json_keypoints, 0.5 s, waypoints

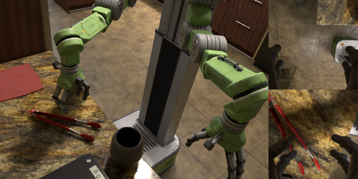R 573 119 76, 0 0 -100, -97 -26 0, 75, tips 18 -46 147, 18 45 146, -18 45 146, -18 -45 147. L 400 613 184, 0 0 -100, 0 -100 0, 126, tips 18 74 147, 18 -74 147, -18 -74 147, -18 74 147. Camera 879 760 773, -52 -54 -66, -79 61 12
{"right": {"points": [573.5, 118.7, 196.3, 619.2, 131.0, 76.3, 527.7, 106.8, 76.4], "thumb": [18.4, -45.7, 146.7], "index": [18.4, 45.0, 146.5], "middle": [-18.4, 45.0, 146.5], "ring": [-18.4, -45.4, 146.7]}, "left": {"points": [400.3, 612.4, 304.2, 400.1, 539.5, 184.1, 400.3, 685.6, 184.3], "thumb": [18.4, 74.0, 146.6], "index": [18.4, -74.1, 146.5], "middle": [-18.4, -74.1, 146.5], "ring": [-18.4, 74.1, 146.5]}}

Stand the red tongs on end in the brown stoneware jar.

{"right": {"points": [616.9, 122.8, 184.6, 667.4, 160.8, 72.1, 592.0, 105.0, 59.3], "thumb": [18.4, -45.5, 146.7], "index": [18.4, 45.3, 146.5], "middle": [-18.4, 45.4, 146.5], "ring": [-18.4, -45.0, 146.5]}, "left": {"points": [400.2, 612.3, 304.3, 400.0, 539.5, 184.1, 400.3, 685.6, 184.5]}}
